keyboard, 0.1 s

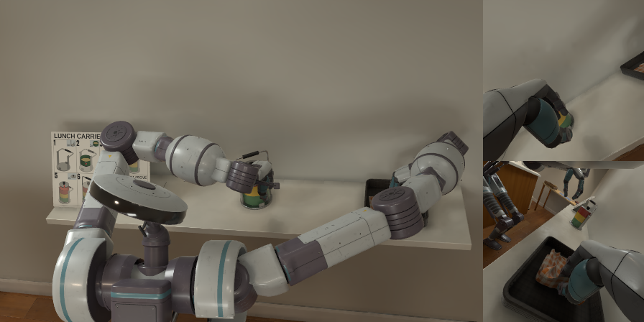R 432 1229 1449, -8 100 1, -97 -8 24, 0, tips 22 48 151, 29 67 154, 6 67 153. L -46 1104 1412, 6 97 25, -22 26 -94, 30, tips 22 -33 154, 30 -83 155, 6 -83 155. Base. Camera 1270, -7 57 82, 99 12 0

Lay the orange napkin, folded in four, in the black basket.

R> d5 f2 s1
